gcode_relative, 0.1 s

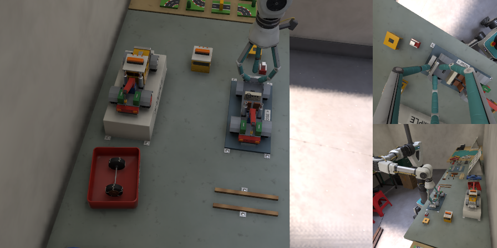R 521 -376 76, 2 -4 -100, -25 97 -4, 27, tips 0 -21 200, 17 10 199, -17 10 199. Camera 372 553 1016, 22 -58 -79, -92 -39 3

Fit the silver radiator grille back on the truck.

G91 G1 X-0.2 Y-1.1 Z1.1 A0.5 B0.1 C0.3 S27.5
